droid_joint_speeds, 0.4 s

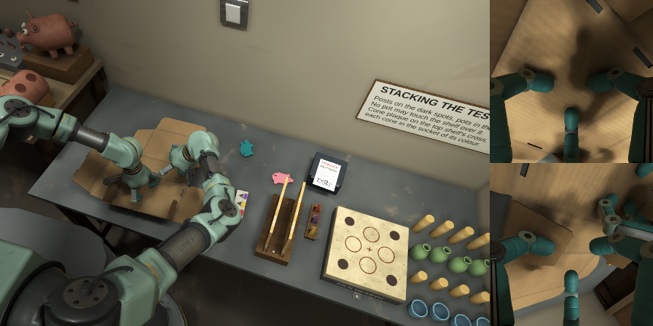R joints 53 22 -64 60 108 -77 -45, 570 -70 47, 0 55 -83, 0 83 55, 44, tips 0 -29 132, 26 16 133, -26 15 133. L joints 77 4 -124 74 102 -62 -18, 479 7 2, 0 0 -100, 35 94 0, 44, tips 0 30 133, 26 -15 132, -26 -15 132. Torso joints 438. Base. Camera 34 -431 1034, 54 10 -84, 26 -96 6

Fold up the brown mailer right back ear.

[-0.05, -0.09, 0.03, -0.16, -0.02, 0.06, -0.15, 0.69, 0.000, -0.001, 0.002, 0.000, 0.000, 0.000, 0.000, 0.000, 0.000, 0.00, 0.00, 0.00, 0.00, 0.00, 0.00, 0.00, 0.60, 0.000, 0.002, 0.000, 0.000, 0.000, 0.000, 0.000, 0.000, 0.000, 0.000, 0.000, 0.000, 0.000]
